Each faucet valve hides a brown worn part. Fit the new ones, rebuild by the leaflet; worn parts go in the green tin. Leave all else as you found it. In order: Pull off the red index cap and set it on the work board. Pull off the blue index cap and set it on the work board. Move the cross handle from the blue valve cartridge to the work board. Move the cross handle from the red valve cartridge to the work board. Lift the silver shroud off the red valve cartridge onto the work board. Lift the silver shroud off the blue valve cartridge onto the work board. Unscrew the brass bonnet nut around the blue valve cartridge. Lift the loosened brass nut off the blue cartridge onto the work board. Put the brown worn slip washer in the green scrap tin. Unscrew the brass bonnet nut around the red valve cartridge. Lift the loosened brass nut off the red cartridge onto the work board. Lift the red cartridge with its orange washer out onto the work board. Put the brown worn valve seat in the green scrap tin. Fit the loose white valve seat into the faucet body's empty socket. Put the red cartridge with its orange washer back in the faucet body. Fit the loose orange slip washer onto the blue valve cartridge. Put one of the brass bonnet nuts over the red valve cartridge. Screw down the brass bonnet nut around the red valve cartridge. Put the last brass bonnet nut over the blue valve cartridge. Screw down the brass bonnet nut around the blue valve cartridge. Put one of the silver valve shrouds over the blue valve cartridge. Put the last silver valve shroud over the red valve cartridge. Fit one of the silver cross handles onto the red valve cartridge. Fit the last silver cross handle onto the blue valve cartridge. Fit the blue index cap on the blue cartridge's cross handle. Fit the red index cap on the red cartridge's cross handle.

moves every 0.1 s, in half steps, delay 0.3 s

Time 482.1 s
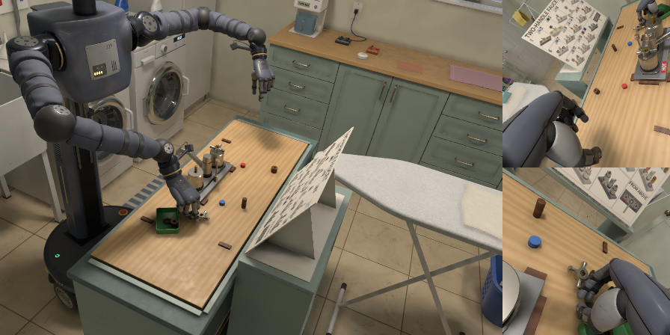C536 R475726490499600500580501440004t516536622i523555623m506556623r490540561l479540555e393641467 L526677617500600500460500592027t515483625i515424626m506457574r490460566l478461559e461632695

Rr500502505
Rt499496502r500501505
Rl500500502
R499492502
R499478502r500499501l500500502
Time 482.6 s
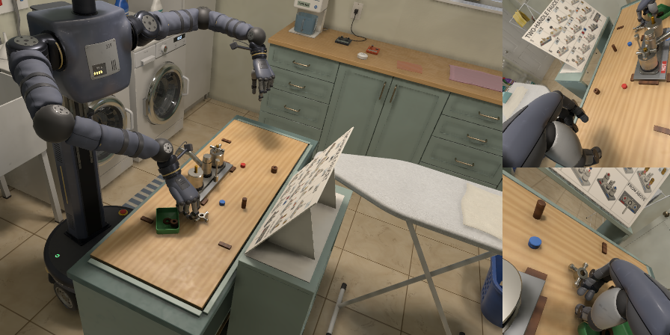C536 R475726490500600500580500440013t515532625i524561626m506561625r490541564l479540556e392641467 L526677618500600500460500592027t515483625i515424626m506457574r490460566l478461559e461632695

R500466500l500500502
R501462498
R504462498500508500500t500492500i500508500m500508500
R510468497500524500500t500484500i500516500m500516500
R517476498500534500500t500484500i500516500m500516500
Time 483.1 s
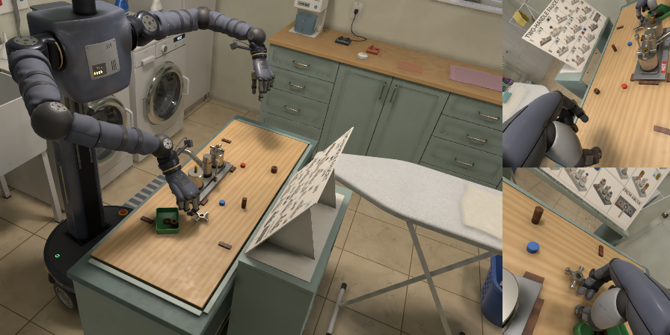C536 R475721490500600500580500440014t515532625i524561626m506561625r490540566l478539559e392639466 L525677618500600500460500592027t515483625i515424626m506457574r490460566l478461559e461632695

R520488497500538500500
R518494496500538500500
R518498496500538500500
R516500495500540500500
R518502496499540502500
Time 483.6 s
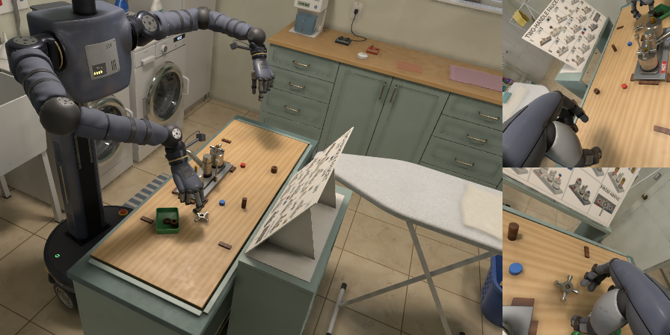C536 R478714490500600500563500422047t515516625i524578626m506578625r490540566l478539559e396637469 L526677618500600500460500592027t515483625i515424626m506457574r490460566l478461559e461632695

R518506496499538502500
R518508496500538500500
R518508496498538499500
R516510495498538499500
R512510497500530500500
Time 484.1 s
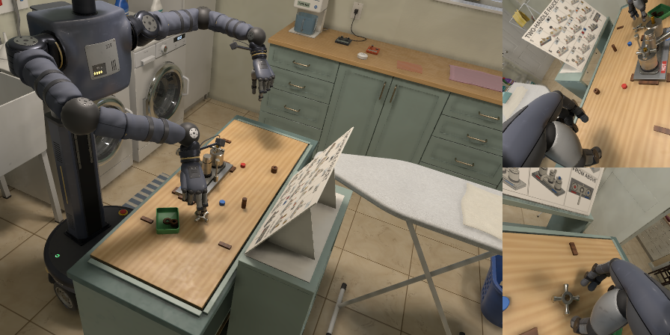C536 R483715488500600500531500405048t515515625i524578626m506579625r490540566l478539559e405640477 L525677618500600500460500592027t515483625i515424626m506457574r490460566l478461559e461632695

hold
hold
hold
hold
hold
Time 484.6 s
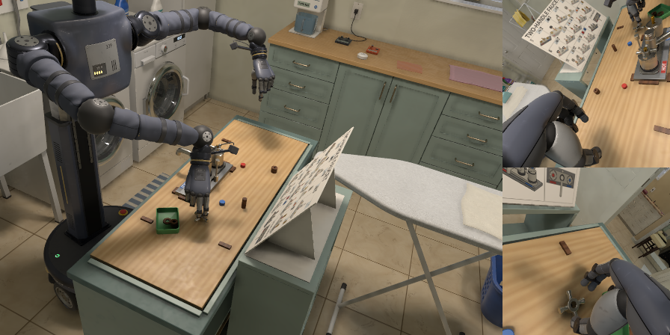C536 R486717488500600500508500400048t515515625i524578626m506579625r490540566l478539559e412643485 L526677618500600500460500592027t515483625i515424626m506457574r490460566l478461559e461632695

R500516500
R503530500
R502536501
R500530500
R500524500
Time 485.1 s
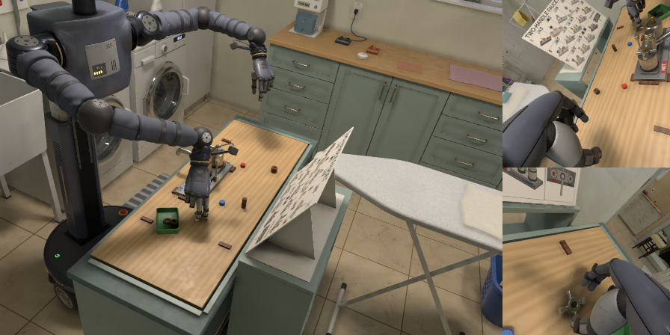C536 R486720488500600500508500400048t515515625i524578626m506579625r490540566l478539559e412645486 L525677618500600500460500592027t515483625i515424626m506457574r490460566l478461559e461632695

R500518500
hold
R500502500
Rt500506500i500495500m500496500
Rt500514500i500487500m500488500
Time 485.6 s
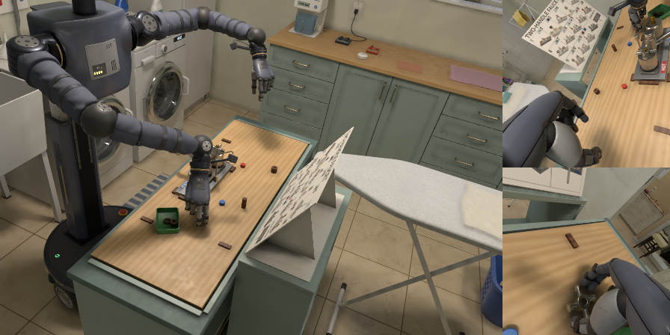C536 R486726488500600500508500400048t515515625i524578626m506579625r490540566l478539559e413648488 L525677618500600500460500592027t515483625i515424626m506457574r490460566l478461559e461632695

Ri500487500m500488500
Rt500512500i500488500m500488500
Rt501501499i500498499m500499499
Rt501506498i499497498m500499498r500500499
Rt501511497i499496498m499497498r500500497l501500498
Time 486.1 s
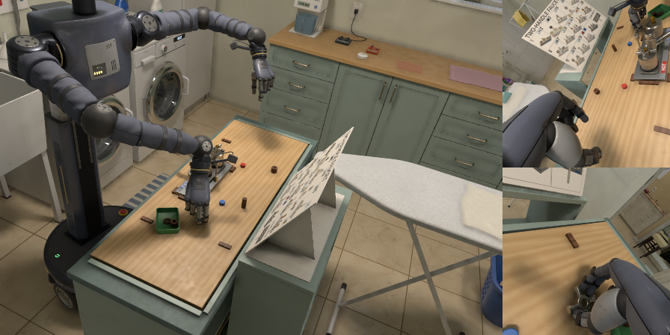C536 R486726488500600500508500400028t515525625i524568626m506569626r490540566l478539559e413648488 L525677618500600500460500592027t515483625i515424626m506457574r490460566l478461559e461632695

Rt501513497i499495499m499495499
Rr500500497l501501497
Ri499494499m500494498r500500497
Rl500500498
Rr500500497l500500498
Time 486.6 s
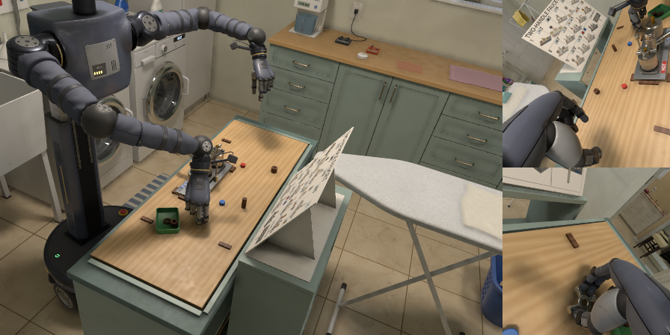C536 R486726488500600500508500400027t515526624i523567626m506569626r490540563l479540557e413648488 L526677618500600500460500592027t515483625i515424626m506457574r490460566l478461559e461632695

hold
R498496499i501497499r500501497l500501498
R498478499
R499456502500498500500l500501498
R497434518500492500500t500511497r499501498l500501498
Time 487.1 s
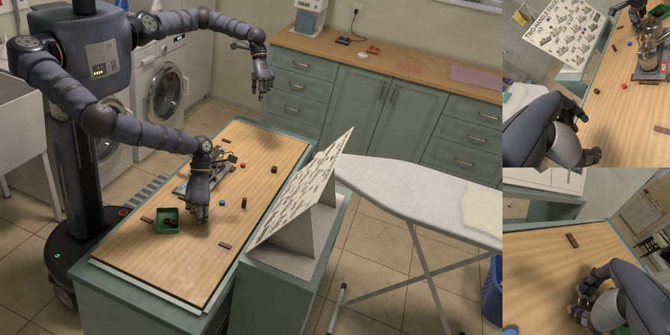C536 R486726488500600500508500400025t515527624i523565625m507569625r491540559l479540554e413648488 L526677618500600500460500592027t515483625i515424626m506457574r490460566l478461559e461632695

R490422535500488500500
R486418555500486500500
R481420567500484500500r500502499
R480428575499486502500
R479436580500486503500
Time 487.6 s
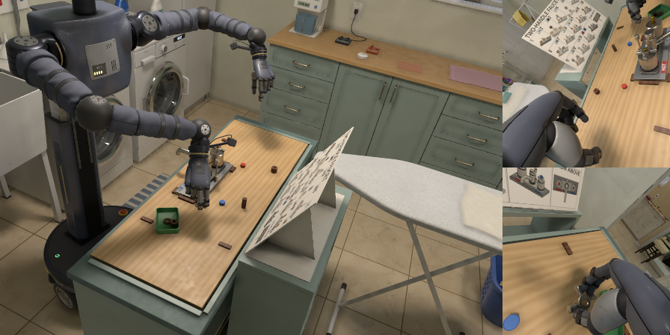C536 R485709495501600500516500401025t515527624i523565625m507569625r490542556l478542551e412638483 L525677618500600500460500592027t515483625i515424626m506457574r490460566l478461559e461632695

R478448584502484501500
R479464580500484500500
R483492561500484500500
R490514535502486501500
R496516515502492501500
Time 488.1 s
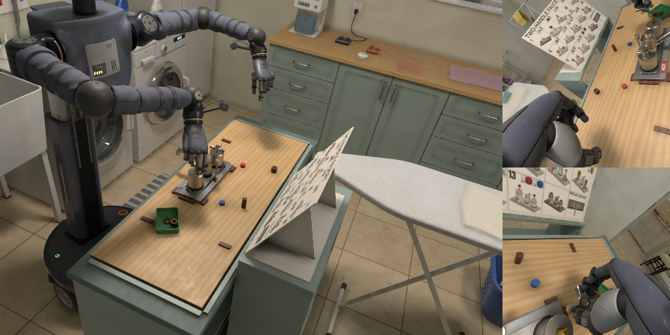C536 R479694513500600499528499404025t515527624i523565625m507569625r490543556l478542551e413630484 L526677618500600500460500592027t515483625i515424626m506457574r490460566l478461559e461632695

R499506504
hold
hold
R499504504495500506500
R498506506490500510500t499510498m499493498
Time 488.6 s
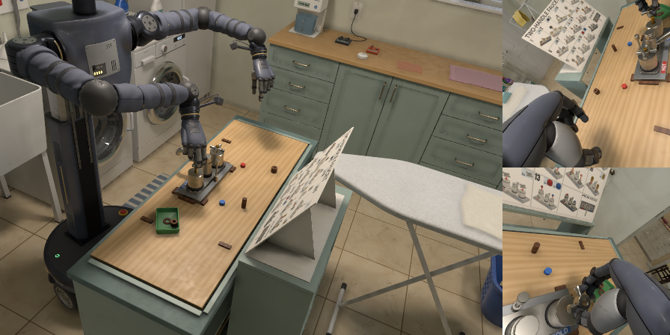C536 R478695520500600500536500407025t515527624i523565625m507569625r490543556l478542551e415630486 L526677618500600500460500592027t515483625i515424626m506457574r490460566l478461559e461632695

R499506504491500508500
R499506502
R498506499
R498506499
R498508499
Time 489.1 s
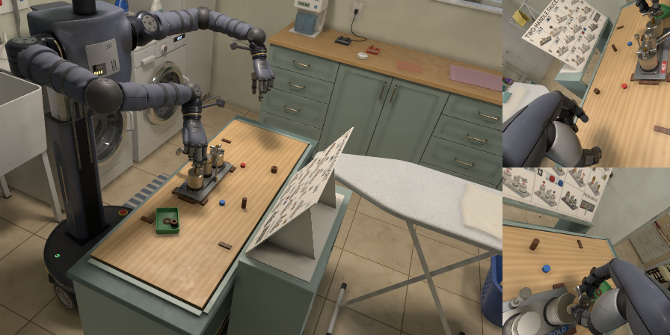C536 R477697521495600495536497407025t515527624i523565625m507569625r490543556l478542551e417631490 L526677618500600500460500592027t515483625i515424626m506457574r490460566l478461559e461632695

R500508500
Rt499511497i501499500
R500502500
hold
hold
